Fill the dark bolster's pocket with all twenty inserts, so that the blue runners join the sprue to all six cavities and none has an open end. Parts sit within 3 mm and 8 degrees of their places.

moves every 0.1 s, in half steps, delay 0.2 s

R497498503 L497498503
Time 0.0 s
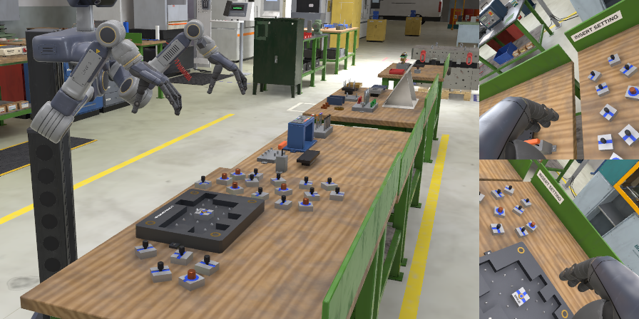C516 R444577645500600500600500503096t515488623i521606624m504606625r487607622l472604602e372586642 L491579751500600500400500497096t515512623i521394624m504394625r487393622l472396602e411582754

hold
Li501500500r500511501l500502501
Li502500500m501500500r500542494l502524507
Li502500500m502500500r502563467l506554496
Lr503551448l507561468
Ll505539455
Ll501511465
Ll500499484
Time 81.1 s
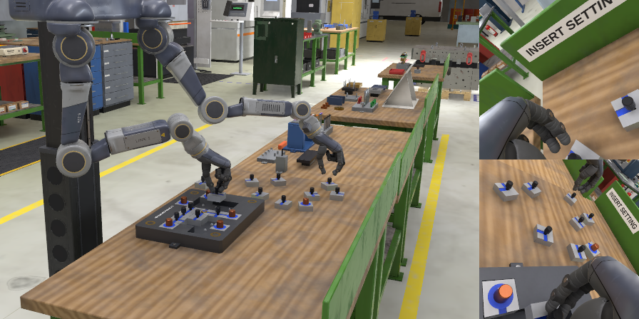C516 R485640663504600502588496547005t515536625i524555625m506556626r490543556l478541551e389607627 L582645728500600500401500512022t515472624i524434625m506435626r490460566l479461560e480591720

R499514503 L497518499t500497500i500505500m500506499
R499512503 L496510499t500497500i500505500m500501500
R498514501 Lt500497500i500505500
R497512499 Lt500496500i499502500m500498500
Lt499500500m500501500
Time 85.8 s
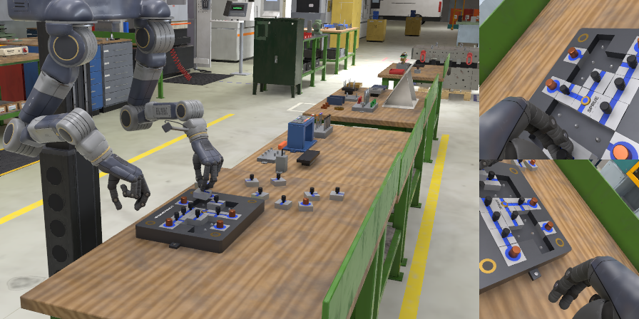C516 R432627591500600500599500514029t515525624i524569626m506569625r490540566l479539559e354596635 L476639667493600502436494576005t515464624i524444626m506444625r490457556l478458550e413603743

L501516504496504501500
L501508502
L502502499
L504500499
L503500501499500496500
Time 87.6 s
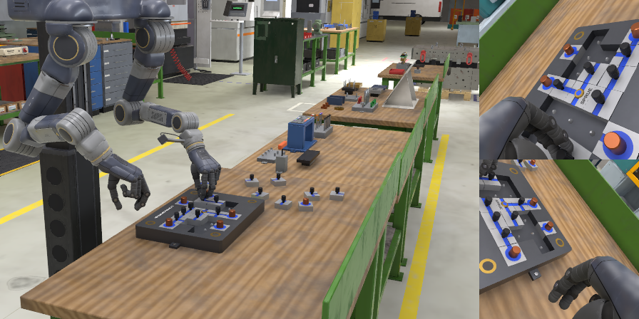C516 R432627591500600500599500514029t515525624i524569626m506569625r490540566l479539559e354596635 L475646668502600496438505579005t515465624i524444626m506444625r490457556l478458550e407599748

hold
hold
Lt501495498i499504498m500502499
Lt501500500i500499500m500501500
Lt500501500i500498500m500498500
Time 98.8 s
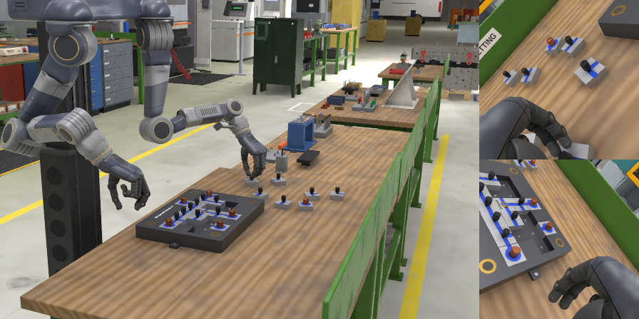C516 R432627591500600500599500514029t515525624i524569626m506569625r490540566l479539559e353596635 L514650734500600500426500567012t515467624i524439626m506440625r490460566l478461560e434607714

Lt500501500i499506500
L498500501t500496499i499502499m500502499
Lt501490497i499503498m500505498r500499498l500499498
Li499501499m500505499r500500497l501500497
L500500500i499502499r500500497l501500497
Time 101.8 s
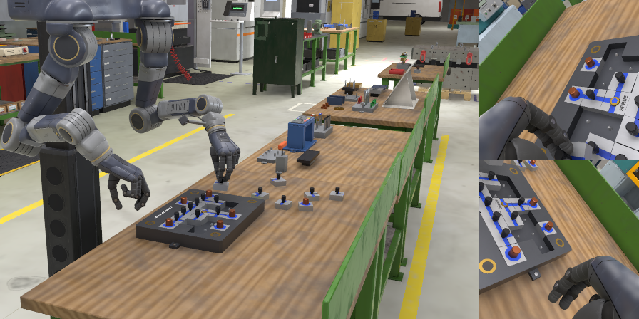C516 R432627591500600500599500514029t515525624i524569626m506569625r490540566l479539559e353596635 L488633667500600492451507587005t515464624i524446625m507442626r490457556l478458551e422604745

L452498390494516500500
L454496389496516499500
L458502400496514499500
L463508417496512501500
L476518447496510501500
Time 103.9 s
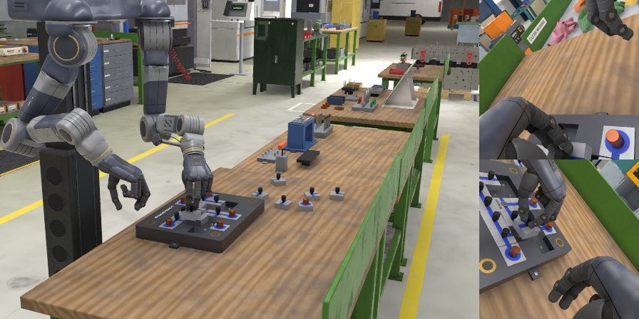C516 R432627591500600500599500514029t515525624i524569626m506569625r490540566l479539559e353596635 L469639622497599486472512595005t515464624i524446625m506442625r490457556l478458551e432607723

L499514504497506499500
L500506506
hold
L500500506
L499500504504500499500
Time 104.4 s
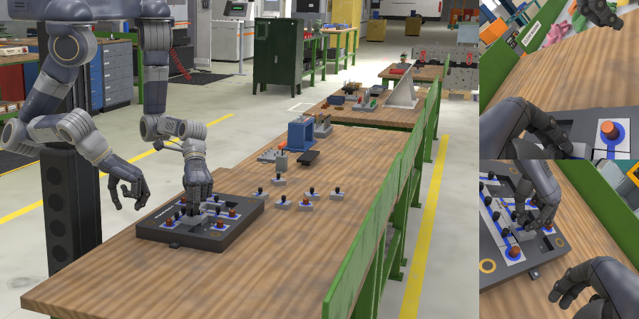C516 R432627591500600500599500514029t515525624i524569626m506569625r490540566l479539559e353596635 L470642623497599485477513596005t515464624i524446625m506442625r490457556l478458551e432607724

L496504501507500496500
L492508496511500494500
L494512496513500495500
L495512498509500497500
L496512499
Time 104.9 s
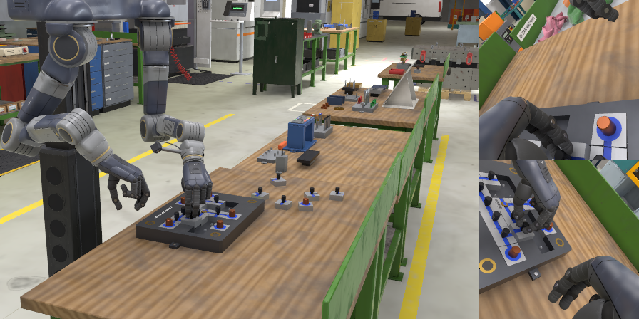C516 R432627591500600500599500514029t515525624i524569626m506569625r490540566l479539559e353596635 L469644623500600492477508597005t515464624i524446625m506442625r490457556l478458551e432607723

hold
L499500503
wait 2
Lt500493498i500501499m500505497
Lt500498500i500501500m500501500
L499498503t500501500i500499500m500499500
L499494503t500502500i500498500m500498500
L499480503t500503500i500496500m500497500
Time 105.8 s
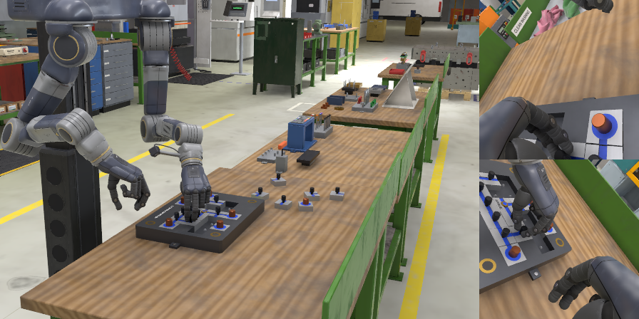C516 R432627591500600500599500514029t515525624i524569626m506569625r490540566l479539559e353596635 L469647623501600495477505597006t515464625i524445625m506442625r490457556l478458551e433607721

L504464505t500505500i500493500m500495500r500500501l500501501
L524458521502498499500i500493500r500503503l500502503
L548460543502494499500t500502500i500496500m500498500r500502506l501503504
L574474561502490499500t500502500i500496500m500498500r500501504l501502506
L592492577503488501500r500500503
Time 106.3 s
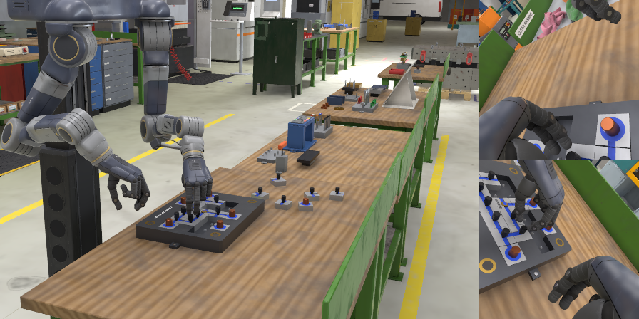C516 R432627591500600500599500514029t515525624i524569626m506569625r490540566l479539559e353596635 L471640624501600495476505597017t515469625i524438625m506436626r490458557l478459552e433607720

L598498583503488501500r500500502l501500503
L597498581502486499500r500500502e499500485
L597498579502486499500r500500502l500500502
L597500579503488501500r500500502
L600500582503486501500r500500502
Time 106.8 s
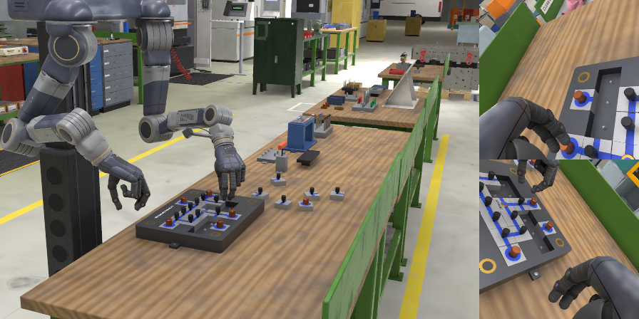C516 R432627591500600500599500514029t515525624i524569626m506569625r490540566l479539559e353596635 L496637644501600497465503594022t515471625i524435625m506435626r490459563l479461558e433607720

L597500581502486499500
L597498581502486499500r500501501
L595500580503486501500
L585506570502488499500
L568514557502490499500
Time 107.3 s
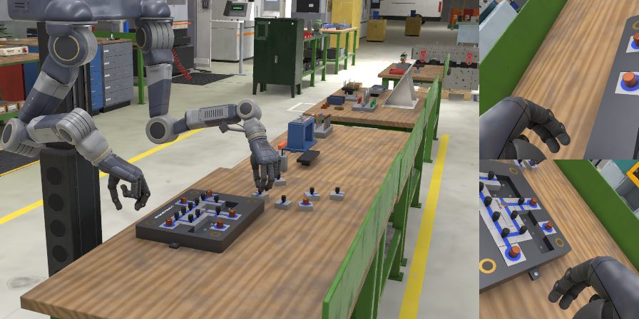C516 R432627591500600500599500514029t515525624i524569626m506569625r490540566l479539559e353596635 L522637666500600498454502589022t515471625i524434625m506435626r490459565l478461559e442606711

L542522536502492499500
L518526517502494499500
L502518506
hold
L498500501
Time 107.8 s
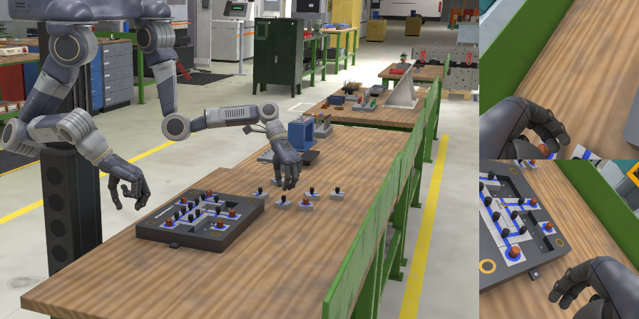C516 R433627591500600500599500514029t515525624i524569626m506569625r490540566l479539559e353596635 L538642679499600500446500584022t515471625i524434625m506435626r490460566l478461559e452603706

hold
hold
L498510501
L498524501t500495500i500504500m500505500
L498530501t500494500i500505500
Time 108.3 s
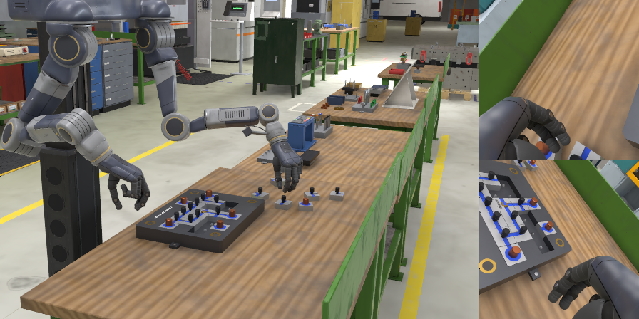C516 R432627591500600500599500514029t515525624i524569626m506569625r490540566l479539559e353596635 L538643679500600500446500584022t515471625i524434625m506435626r490460566l478461559e452603707

L498528501t500494500i500505500m500506500
L498522501499498498500t500494500i500505500m500506500
L498516501t500495500i500505500m500506500
Lt500499499i500505500m500501499
L498502501t500500499i500505500
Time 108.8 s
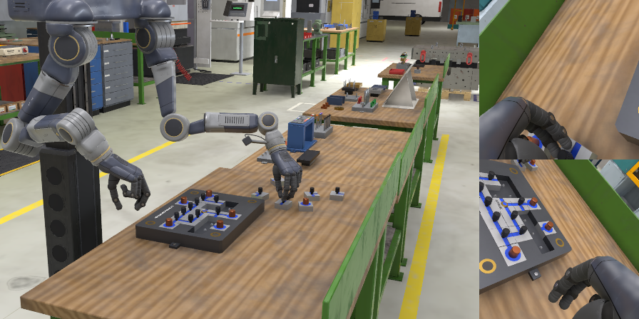C516 R432627591500600500599500514029t515525624i524569626m506569625r490540566l479539559e353596635 L538650679500600500445500584008t515465625i524441625m506442626r490460566l478461559e451603708

Lt500493498i499501499m500503498
Lt501488497i499502498m500506498r500499498l501500498
Lt501488497r500500497
Li499504499r500500497l501499497
Lr500500497
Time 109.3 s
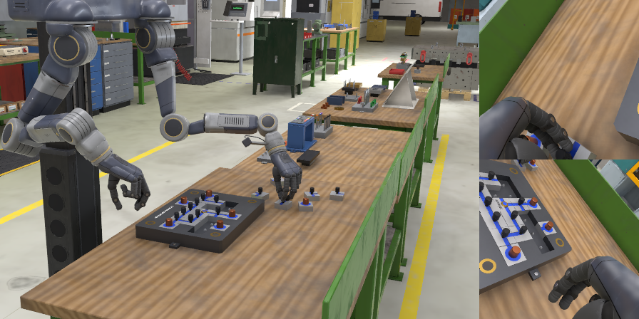C516 R432627591500600500599500514029t515525624i524569626m506569625r490540566l479539559e353596635 L538651679500600500445500584006t515464625i524443625m506443625r490460565l479461558e450603708

Lt501491497r500500497l501500498
Lr500500497l500500498
hold
Lr500499497l500500498
L500502500
Ll500499498
hold
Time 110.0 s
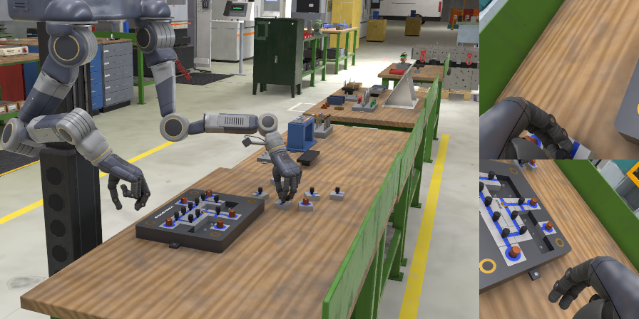C516 R432627591500600500599500514029t515525624i524569626m506569625r490540566l479539559e353596635 L538651679500600500445500584005t515464625i524443626m506443625r490459558l479460553e450603708

Lt501488496i499505498m500506498r500499499
Lt501487496r500499499l500499499
L498492501
L496474501r499499499l500499499
L495450498m499507497
L489428493499500498500i499506498r500499499e498496488
L471424476499498496500
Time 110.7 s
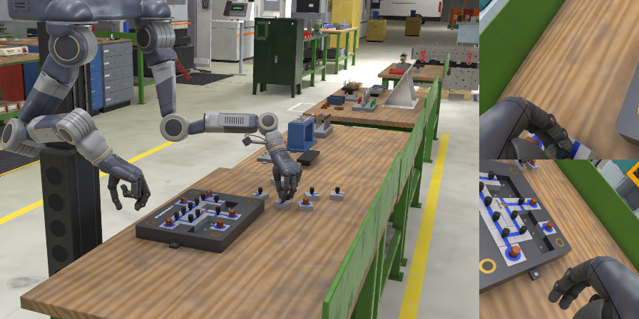C516 R433627591500600500599500514029t515525624i524569626m506569625r490540566l479539559e353596635 L538649679500600500445500584005t515463624i524443625m507443626r490458557l478458552e450603708

L443438452497498497500
L423462435497498497500
L414484428497498497500
L411496425496496495500
L410498423496496495500
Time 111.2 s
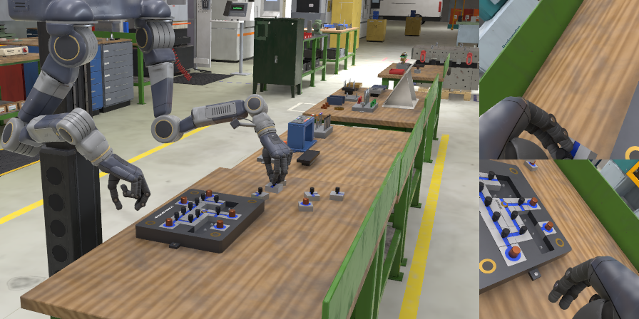C516 R432627591500600500599500514029t515525624i524569626m506569625r490540566l479539559e353596635 L527633669503600498444503583005t515463624i524443625m506443626r490457556l478458551e442605709

L410498423497498497500
L413498424497498497500
L413498424496496495500
L411498425496496495500
L417502431494498496500
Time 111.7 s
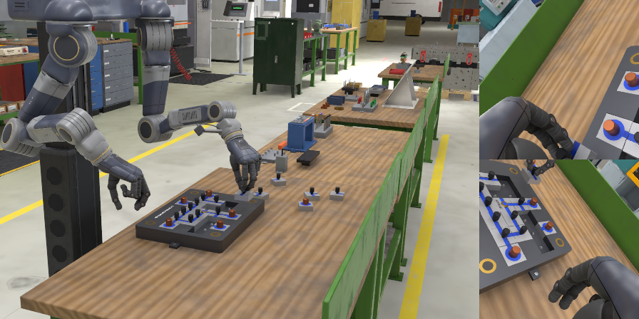C516 R432627591500600500599500514029t515525624i524569626m506569625r490540566l479539559e353596635 L504633647507600496442507581005t516463624i524443625m506443626r490457556l478458551e432607721

L429510442495498498500
L448518459497498499500
L474524479497498499500
L490522495
L497510503499500498500
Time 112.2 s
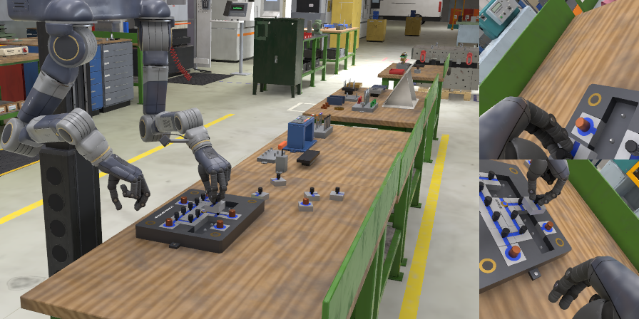C516 R432627591500600500599500514029t515525624i524569626m506569625r490540566l479539559e353596635 L484636629511599494441512580005t516463624i524443625m506443626r490457556l478458551e432607723

hold
hold
hold
hold
hold
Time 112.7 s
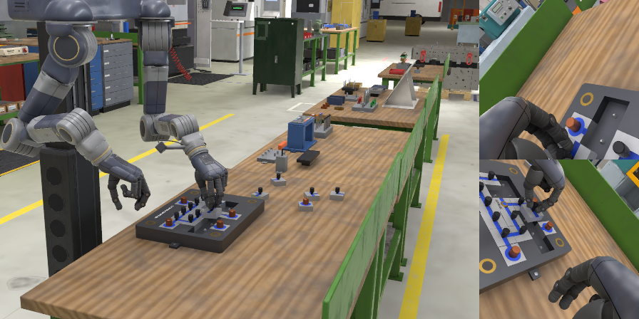C516 R432627591500600500599500514029t515525624i524569626m506569625r490540566l479539559e353596635 L483639629512599493440513579005t516463624i524443625m506443626r490457556l478458551e432608724

L501496502t500488497
hold
L499496503
hold
hold
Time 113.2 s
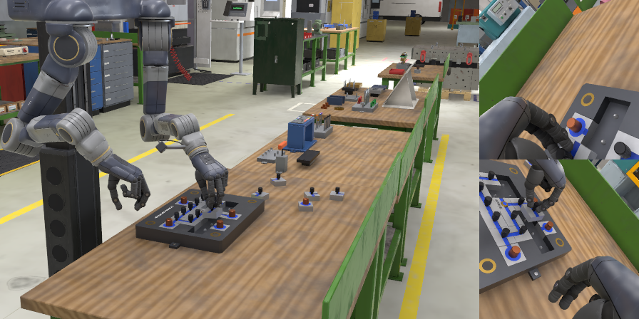C516 R432627591500600500599500514029t515525624i524569626m506569625r490540566l479539559e353596635 L483639628512599493440513579005t515463625i524443625m506443626r490457556l478458551e432608724

L497508503501502497500
L498518505
L498514505
L497506503
L495502504
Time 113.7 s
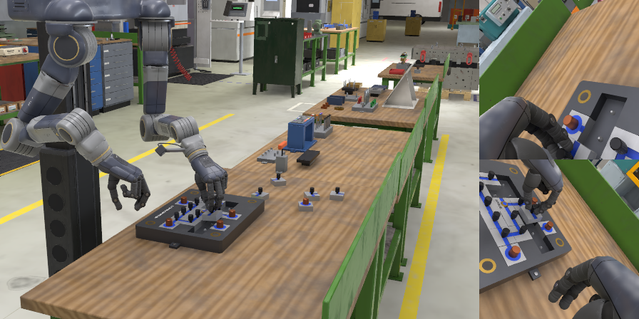C516 R432627591500600500599500514029t515525624i524569626m506569625r490540566l479539559e353596635 L483641629513599494441513580005t515463625i524443625m506443626r490457556l478458551e432608724

L493500504
L495500504503500501500
L499504503504500505500
L505508502504500511500
L509510501505500513500
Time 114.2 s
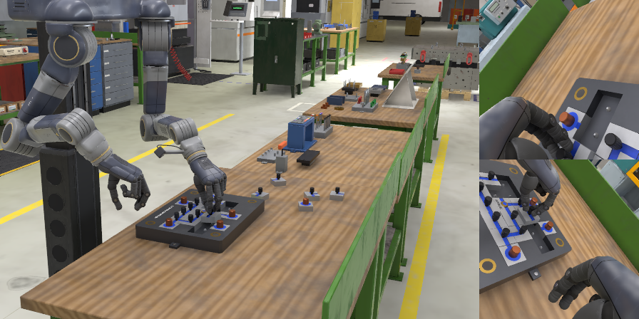C516 R432627591500600500599500514029t515525624i524569626m506569625r490540566l479539559e353596635 L482643629512599495441511580005t515463625i524443625m506443626r490457556l478458551e432608725

L507512502503500509500
L503512501502500506500
L501508502501500502500
hold
hold
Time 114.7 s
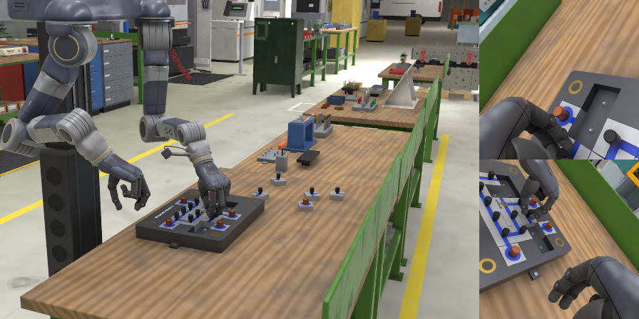C516 R432627591500600500599500514029t515525624i524569626m506569625r490540566l479539559e353596635 L483646629504600498440504580005t515463625i524444625m506443626r490457556l478458551e432607721

hold
Lt500491497i498505498m500505498
Lt500497499i499502499m500502499
L499498503t500501500i500499500m500499500
L499494503t500502500i501498500m500498500
L499482503t500503500i500497500m500497500
L504466505t500504500i500496500m500496500
L524460519500494500500t500506500i500494500m500494500r500500503l501502502
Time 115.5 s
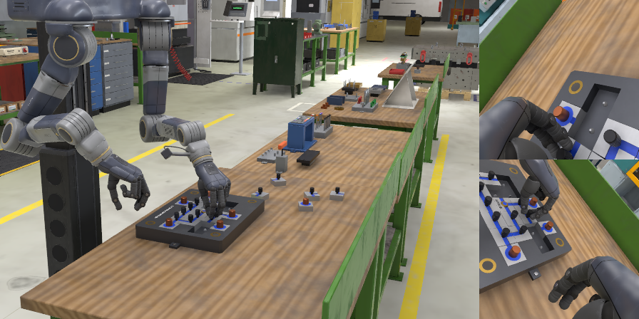C516 R432627591500600500599500514029t515525624i524569626m506569625r490540566l479539559e353596635 L483646629504600498440504580009t515465625i525441625m506441626r490457556l478458551e432607721

L546462537500488500500t500503499i500497500m500498499r500501504l500501503
L571476554501482502500t500504499i499497500m500497499r500502507l501502505
L590490566501476502500r500501504l500501503
L598498570500474500500t500502500r499499503l501502503
L598500570500474500500r500500502l501501503e505498477
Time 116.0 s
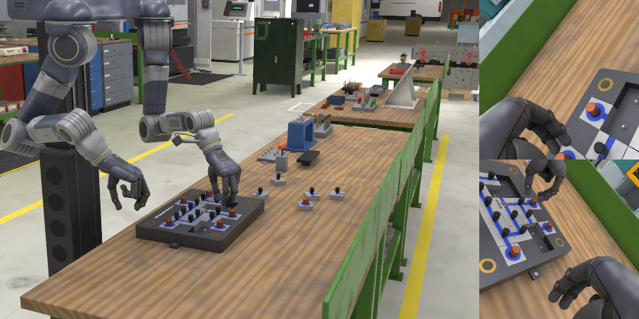C516 R432627591500600500599500514029t515525624i524569626m506569625r490540566l479539559e353596635 L493637636504600498434504575019t515470624i524436625m506436625r490459560l478460554e433607720

L598498570500472500500r500500502
L596498571500472500500
L597498573500472500500r500501501l500500501
L596498571500474500500r500501501
L598498570500474500500r500501501
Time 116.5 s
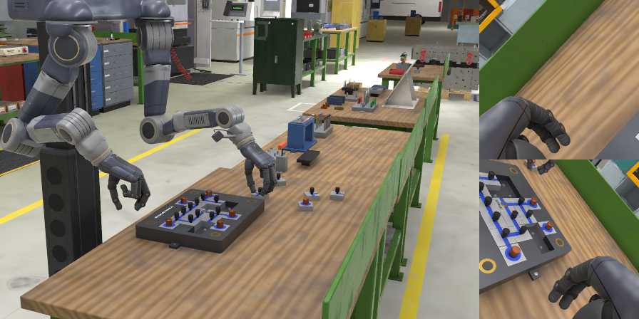C516 R432627591500600500599500514029t515525624i524569626m506569625r490540566l479539559e353596635 L520637656503600499417503556023t515472624i523435625m506434625r490459564l479461559e436607713

L599498572500474500500
L597498573500474500500
L596500571502472499500
L596498571502472499500
L596498571500474500500
